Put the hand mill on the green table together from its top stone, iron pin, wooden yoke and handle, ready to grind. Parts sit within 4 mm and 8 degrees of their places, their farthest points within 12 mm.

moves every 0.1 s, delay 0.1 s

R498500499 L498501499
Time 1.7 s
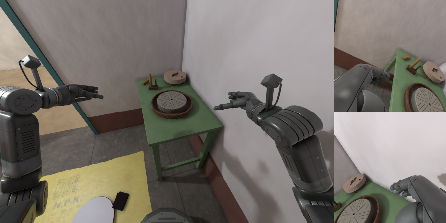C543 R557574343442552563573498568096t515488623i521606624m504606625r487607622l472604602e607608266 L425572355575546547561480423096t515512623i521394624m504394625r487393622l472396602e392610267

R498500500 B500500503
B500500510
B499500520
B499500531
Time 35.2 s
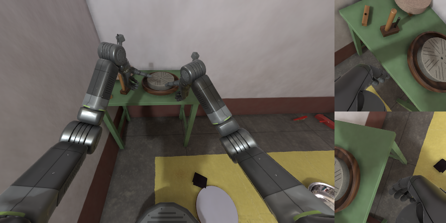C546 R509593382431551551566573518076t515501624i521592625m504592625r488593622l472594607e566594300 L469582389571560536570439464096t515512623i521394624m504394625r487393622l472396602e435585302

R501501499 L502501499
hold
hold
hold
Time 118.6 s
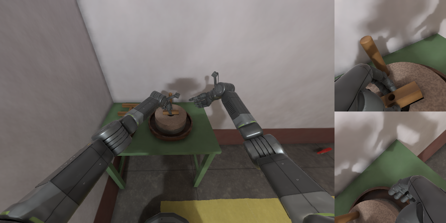C541 R545614406418552524555560558076t515501624i521592626m504592625r487592622l473593608e586592303 L508635404532595503504502400019t516470624i524435626m506436625r490459558l479461553e457584309

L503501498511500504500r500499498
L503501498512500503500
L503501497512500502500l500499499
L502501497512500501500r499499499
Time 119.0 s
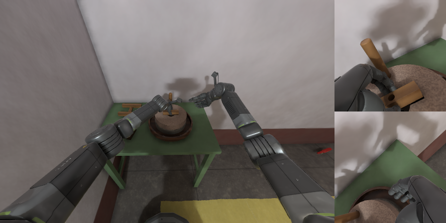C541 R545614406418552524555560558076t515501624i521592626m504592625r487592622l473593608e586592303 L508636404527595517504517402020t515470624i524435625m506436625r490458557l479460552e451588307

L502502497511500500500
L502502497508501500500
L502502497505501500500
L502502498503500500500
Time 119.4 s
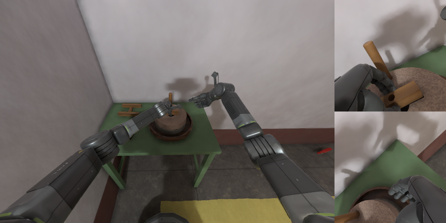C541 R545614406418552524555560558076t515501624i521592626m504592625r487592622l473593608e586592303 L508636403527592529504529404019t516470624i524435625m506436625r490458556l478459551e447593306

hold
hold
hold
Lt500489497i499506498m500505498
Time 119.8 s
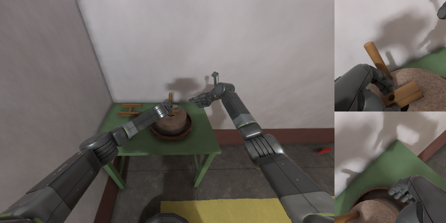C541 R545614406418552524555560558076t515501624i521592626m504592625r487592622l473593608e586592303 L508636403527591531504531405022t515471624i524434626m507435625r490458556l478459551e446593305

L501501499t500501500i500501500m500501500
Li500499500m500499500
L501499499t500501500i500499500m500499500
L501491499500500501500t500501500i500498500m500498500
L501482498498500502500t500502500i500497500m500497500e489489505
L502482495493499505500t500505500i500496500m500496500r500500503l500501502e495482508
L503489492488498509500i500498500r500501504l501502505e505480509
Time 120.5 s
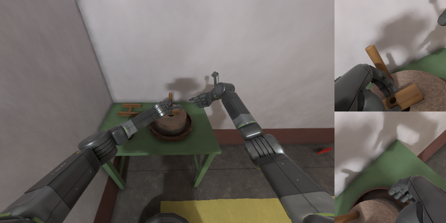C541 R545614406418552524555560558076t515501624i521592626m504592625r487592622l473593608e586592303 L508631402525592529504529404026t515473624i524431626m507432625r490458556l478459551e446589307

L504495491485498511500t500503500r501503504
L503498491485498512500r500501505
L503501493489498509500l500500502
L503503494493499506500r500500504l500500502
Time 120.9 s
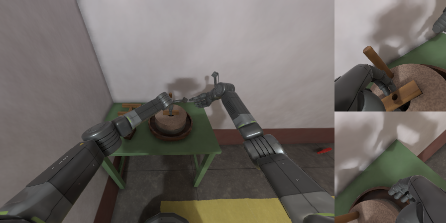C541 R545614406418552524555560558076t515501624i521592626m504592625r487592622l473593608e586592303 L508629398511599510504510401032t515477624i524430626m507430626r490460562l479461556e454582309

L501504497496499503500r500500502
Lr500500502l501500502
L501501500500500501500r500500502
hold
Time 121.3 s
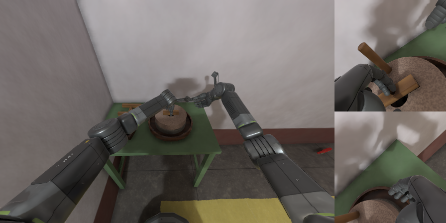C541 R545614406418552524555560558076t515501624i521592626m504592625r487592622l473593608e586592303 L508630397507600505505505400032t515477624i524430626m507430626r490460565l479461559e457581310

hold
L501502500
L502504501
L502509500
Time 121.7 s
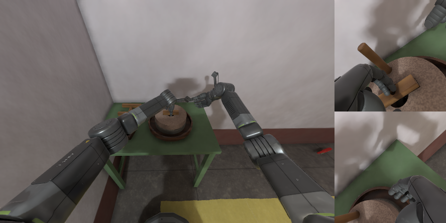C541 R545614406418552524555560558076t515501624i521592626m504592625r487592622l473593608e586592303 L508631397507600505504505400032t515477624i524430626m507430626r490460566l479461559e457581309

L502512500e493502500
L501516499e493503500
L501521499i500499500m500498501e494504499
L501523498e496506498
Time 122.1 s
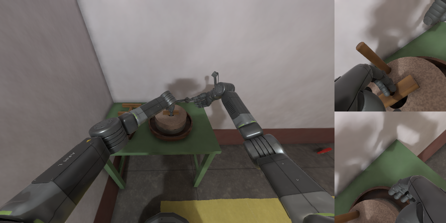C541 R545613406418552524555560558076t515501624i521592626m504592625r487592622l473593608e586592304 L508633399507599508504507400032t515477624i524430625m506431624r490460566l479461559e458580310

L501523497i500499500m500498501e496506499
Lm500497502
L500518497m500496503
Li501498501
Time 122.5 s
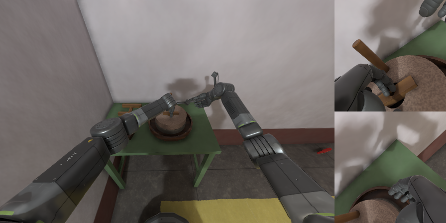C541 R545613407418552524555560558076t515501624i521592626m504592625r487592622l473593608e585592304 L509635399507599509504509400030t515477624i523431624m506432623r490460566l479461559e458580311

Li501497502m500495504
hold
Lm500494505
Li501496501
L500513497m500493504
L500504497i501495501m500493505
L499490498497499499500t500497500i500501500m500498502
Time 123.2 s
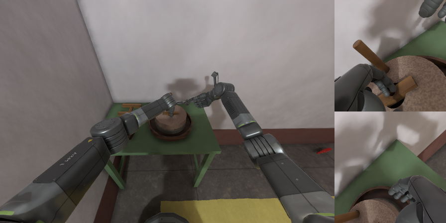C541 R545613407418552524555560558076t515501624i521592626m504592625r487592622l473593608e585592304 L509634399506599508504508400032t515477624i524429626m506431624r490460566l479461559e458580311

L497471498t500490498i499507498m500503499r500500498l500500499
L492464496502495497500t501482495i499512497m500511495r500500497l500500497
L484472491505490494500t500501500i500501500m500502499r500500501l500500501
L476490488507487491500r500500501e449508496
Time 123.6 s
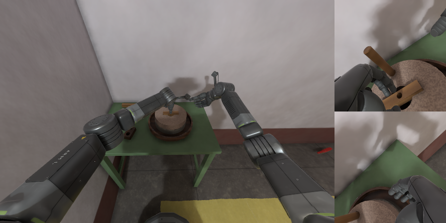C541 R545613406418552524555560558076t515501624i521592626m504592625r487592622l473593608e586592302 L506624397509599509509508401014t516465622i523437624m506435623r490460564l479461558e449577311

L473500488508486490500r500500502l500500502e451513493
L474506489509485491500e457516490
L475508489509485491500
L476507488509485491500
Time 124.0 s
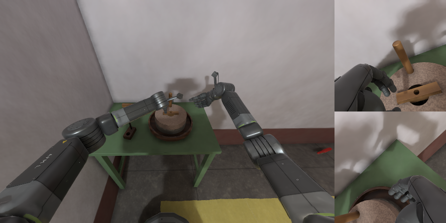C541 R545613406418552524555560558076t515501624i521592626m504592625r487592622l473593608e586592303 L496623393518595524531518407027t515474624i524432625m506432625r490460566l479461560e433583307

L475506488509486491500
L475507488508486491500
L475508489508485491500
L475508489509485491500e476515483
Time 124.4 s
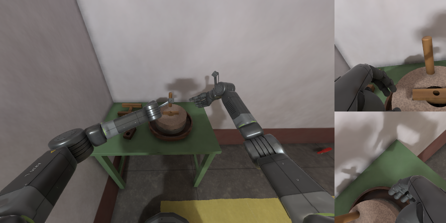C541 R545613406418552524555560558076t515501624i521592626m504592625r487592622l473593608e586592303 L485625389524588540552523418028t515475624i524432625m506432625r490460566l479461560e424591302

L476507489509485491500
L476507489509485491500
L476508489509486491500
L475507489509486491500
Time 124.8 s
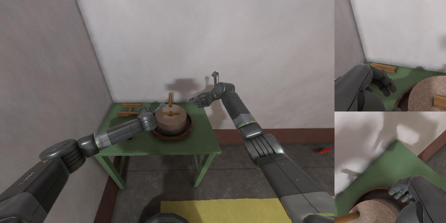C541 R545614406418552524555560558076t515501624i521592626m504592625r487592622l473593608e586592303 L475628385525579556571525434028t515475624i524432625m506432625r490460566l479461560e418597296

L476507488509485491500
L476507489509485491500e485512484
L477508489509485491500e486510484
L476508489509485492500
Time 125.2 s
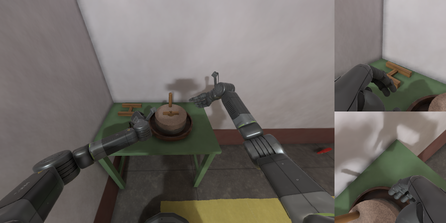C541 R545613406418552524555560558076t515501624i521592626m504592625r487592622l473593608e586592303 L464630382522568570586521453028t515475624i524432625m506432625r490460566l479461560e414603290

L476508489509485492500
L477508489509486491500
L477507489509486491500
L477507490509485491500
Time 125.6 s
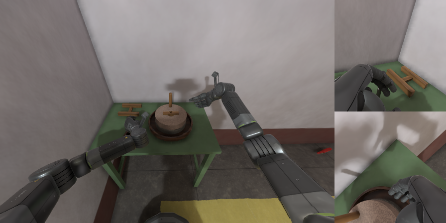C541 R545614406418552524555560558076t515501624i521592626m504592625r487592622l473593608e586592303 L453633378514556582596514474028t515475624i524432625m506432625r490460566l479461560e412608284

L478508490508485491500e496514483
L480509491508487492500e499517481
L483508492507490494500e501518480
L488508494505492495500e502515483
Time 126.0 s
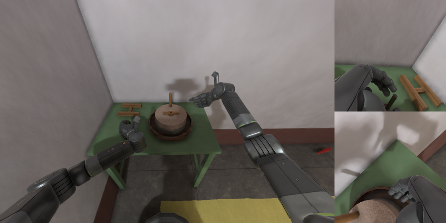C541 R545614406418552524555560558076t515501624i521592626m504592625r487592622l473593608e586592303 L444635374503545589600504495028t515475624i524432625m506432625r490460566l479461560e413615277

L492508496503494497500e502512487
L496507497502496498500e500507491
Le498503494
L501501499
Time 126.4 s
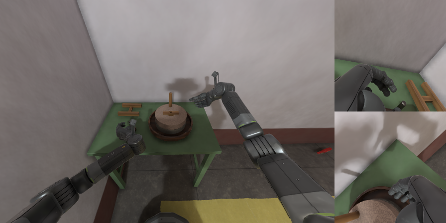C541 R545613406418552524555560558076t515501624i521592626m504592625r487592622l473593608e586592303 L440638373498541591600500502028t515475624i524432625m506432625r490460566l479461560e415618274

hold
hold
L501503506e501503497
L501507512e508506497
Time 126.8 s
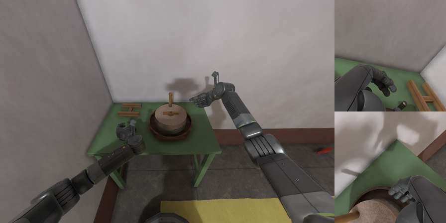C541 R545613406418552524555560558076t515501624i521592626m504592625r487592622l473593608e586592303 L440638374498541591600500502028t515475624i524432625m506432625r490460566l479461560e416619274

L501510517e513507498
L501511518t500498500i500503500m500502500e514506500
L501510516i500501500m500501500e512505500
L501507511t500493499i500503499m500503499r500500498l500500498e508503500
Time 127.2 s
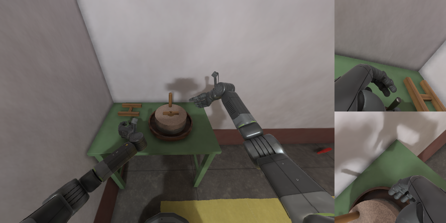C541 R545614406418552524555560558076t515501624i521592626m504592625r487592622l473593608e586592303 L440642381498541591600500502025t515473624i524434625m506433625r490460566l479461560e424622275

L501503505t500497500i500502500m500503500r499500500l501500500e502501499
L501501501i500502500m500501500r500500499
Lt500501501i500500501m500500501r500500501l500500501
Lt500499500i500501500m500501500
Lt500494499i500503499m500503499r500500498l500500498
Lt500496500i500505500m500504500r500500501l501500500
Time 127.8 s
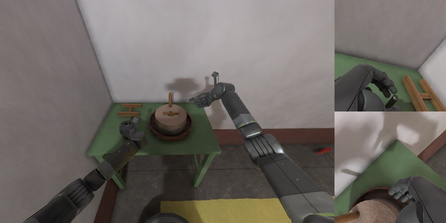C541 R545614406418552524555560558076t515501624i521592626m504592625r487592622l473593608e586592303 L440643383498541591600500502020t515470624i524436625m506435625r490460566l478461560e426622276

Lt500497500m500504500r500500501
Lt500498501i500503501m500503501r500500501l500500501
Lt500497500i500505500m500504500
Lt500497500i500506500m500505500
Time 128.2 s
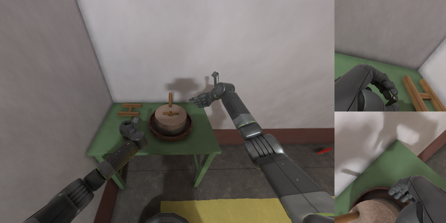C541 R545614406418552524555560558076t515501624i521592626m504592625r487592622l473593608e586592303 L440643383498541591600500502011t515466624i524440626m506440625r490460566l479461559e426622276

Lt500499500m500505500
Li500502499m500501500
Lt500493498i499503498m500501499r500500499
Lt501488496i499504498m500502498r500500497l501500497
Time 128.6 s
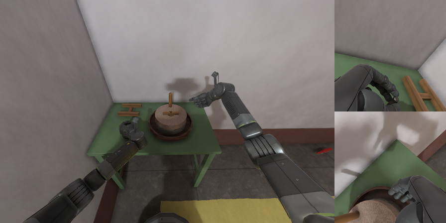C541 R545614406418552524555560558076t515501624i521592626m504592625r487592622l473593608e586592303 L440643383498541591600500502009t515467625i524443626m506442626r490460566l478461559e426622276

hold
Lt501490497i499506498m500504498r500500497
Lr500500497l501499497
Lt501492498
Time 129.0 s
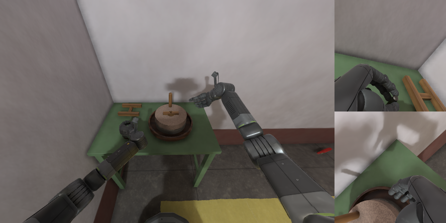C541 R545614406418552524555560558076t515501624i521592626m504592625r487592622l473593608e586592303 L440643383498541591600500502007t515464624i524443626m506442625r490460563l479461557e426622276

Lr500500497
Lr500500497l500500498
hold
L501497499t501491497r500499497l500500498
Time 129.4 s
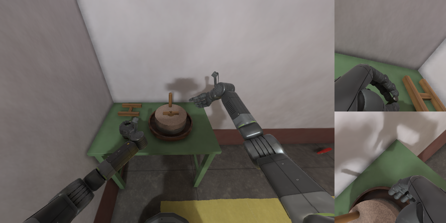C541 R545614406418552524555560558076t515501624i521592626m504592625r487592622l473593608e586592303 L440643383498541591600500502007t515465624i524443625m506442625r490460559l479460554e426622276

L501490499
L500480500
L501471500r499499499l500499499
L507465501500502500500
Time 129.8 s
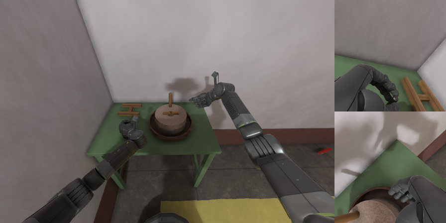C541 R545614406418552524555560558076t515501624i521592626m504592625r487592622l473593608e586592303 L440638383498541591600500502007t515465624i524443625m506442625r490459557l479460552e424621276

L516462503500506500500e490491507
L528464507500511500500r500498499l500499499e492490510
L538469511500515501500e496490510
L544473513500518500500e499491511
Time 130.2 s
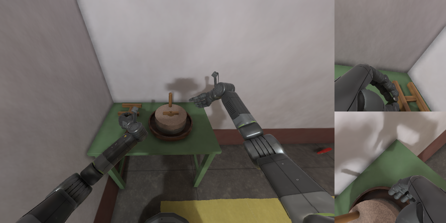C541 R545614406418552524555560558076t515501624i521592626m504592625r487592622l473593608e586592303 L448623385508541591600500492007t515465624i524444625m506442625r490458556l478459551e424618281

L547473513501519500500e500490512
L548476513501518500500e502490512
L548479514500518500500e505489514
L550484515500517500500e509489514
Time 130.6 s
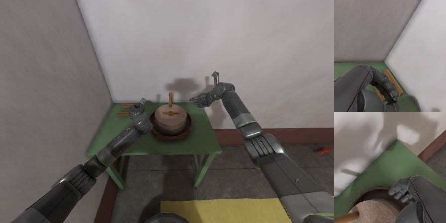C541 R545613406418552524555560558076t515501624i521592626m504592625r487592622l473593608e586592303 L468612391530541586594500467007t515465624i524444625m506442625r490457556l478458551e428613288

L551490514500515500500e513490514
L551494514500513500500e516490513
L548499513500512500500e518492511
L543502512500510500500e517493509
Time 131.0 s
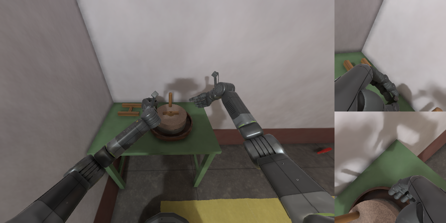C541 R545613406418552524555560558076t515501624i521592626m504592625r487592622l473593608e586592303 L489608397548541578585500448007t515465624i524444625m506442625r490457556l478458551e437609294

L538503511500508500500e516493508
L533504509500506500500e513494506
L527505507500505500500e509495504
L518508504500504500500t502491498
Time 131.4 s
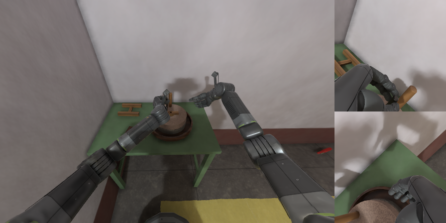C541 R545614406418552524555560558076t515501624i521592626m504592625r487592622l473593608e586592303 L504610401556541572579500439007t515465624i524444625m506442625r490457556l478458551e446606297

L510509502
L504509500
hold
L501502499
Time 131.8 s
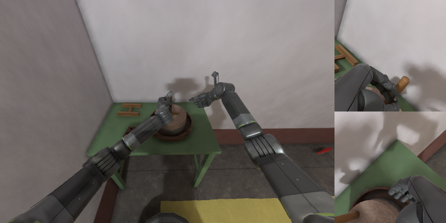C541 R545614406418552524555560558076t515501624i521592626m504592625r487592622l473593608e586592303 L507613403558541571577500437007t515465625i524444625m506442625r490457556l478458551e448606297

hold
Lt502490497i499505499
hold
L501503499498500499500
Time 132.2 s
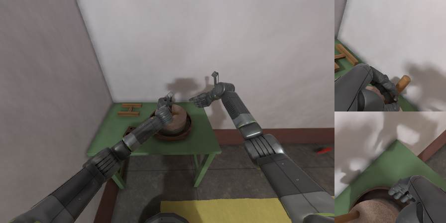C541 R545614406418552524555560558076t515501624i521592626m504592625r487592622l473593608e586592303 L507613402558541571577500437007t515465625i525443626m506442625r490457556l478458551e448606297

L501506498497500498500
L501508498
L501508499499500500500
L501507499
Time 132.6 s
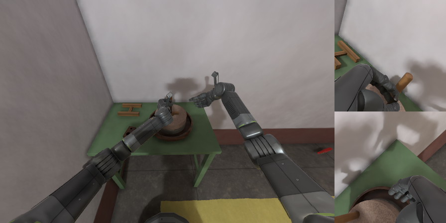C541 R545614406418552524555560558076t515501624i521592626m504592625r487592622l473593608e586592303 L507616402559542569577497437007t515465625i525443626m506442625r490457556l478458551e448607297

L501506499
hold
hold
hold
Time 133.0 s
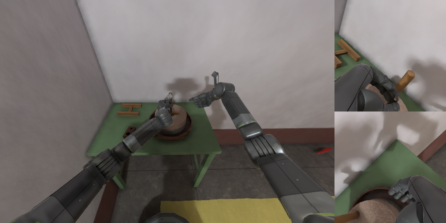C541 R545614406418552524555560558076t515501624i521592626m504592625r487592622l473593608e586592303 L507617402559542569577497437007t515465625i525443626m506442625r490457556l478458551e448608296

L501507499
L501514499
L501521500
L502522500500500499500
L501522500e495504496
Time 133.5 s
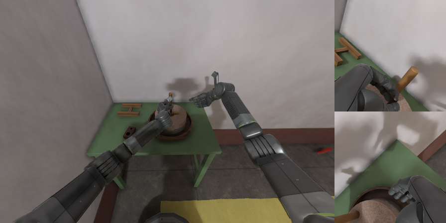C541 R545614406418552524555560558076t515501624i521592626m504592625r487592622l473593608e586592303 L507623402559542569577496437007t516465625i525443626m506442625r490457556l478458551e449610295

L501518499
L501512499
L501510499
hold
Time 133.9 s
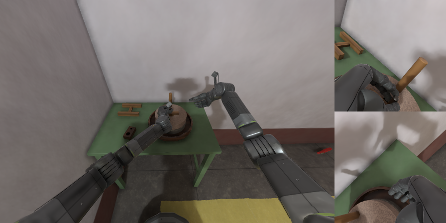C541 R545614406418552524555560558076t515501624i521592626m504592625r487592622l473593608e586592303 L507630402559542569577496437007t516465625i525443626m506442625r490457556l478458551e450611294

L501503499
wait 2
Lt501495499i499503499m500502500
L501501499t499500500i500501500m500500501
Lt500501500i500499500m500499500
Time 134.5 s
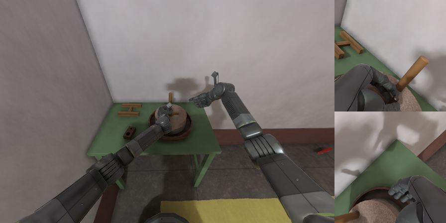C541 R545614406418552524555560558076t515501624i521592626m504592625r487592622l473593608e586592303 L507630402559542569577496437008t516465625i525443626m507442625r490457556l478458551e450611294

L501499499t500502500i500498500m500498500
L501491499i500497499m500497499
L501482499500500501500t500503500i500497500m500497500
L503478499498500504500t500505500i500492500m500494500r500501504l500501503
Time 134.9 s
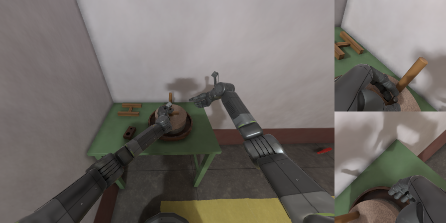C541 R545614406418552524555560558076t515501624i521592626m504592625r487592622l473593608e586592303 L507627402559542569577496437013t516468625i525440626m507439625r490457556l478458551e449610294

L506480499496501508500t499504500i499494500m500496500
L509486498493501513500r500502507l501502506
L511493497492501515500l500501503e502483512
L511497497491501516500r500500503
